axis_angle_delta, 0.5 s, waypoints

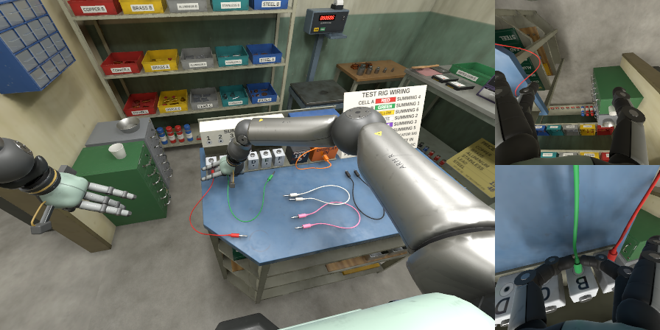R 682 -30 883, 34 20 -92, 1 98 22, 7, tips 0 -14 130, 23 101 130, 0 11 131, -23 98 133. L 488 341 1054, 21 -4 -98, 17 99 -1, 121, tips 0 68 147, 23 -103 129, 0 -70 148, -23 -102 129. Base. Camera 134 -13 1515, 68 -13 -72, -19 -98 0

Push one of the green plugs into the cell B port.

right position: -0.4 0.1 0.6; gripper: 1.8; thumb: 0.0 -0.6 -0.1; index: 0.0 0.1 -0.1; middle: 0.0 0.7 -0.1; ring: 0.0 0.4 -0.4
left position: 0.5 -2.1 -0.4; rotation: -0.28 -0.01 -0.96 3.1; gripper: 12.1; thumb: 0.0 0.1 -0.2; index: 0.0 0.0 0.0; middle: 0.0 0.3 -0.1; ring: 0.0 0.0 0.0
base: 0.0 0.1 0.0
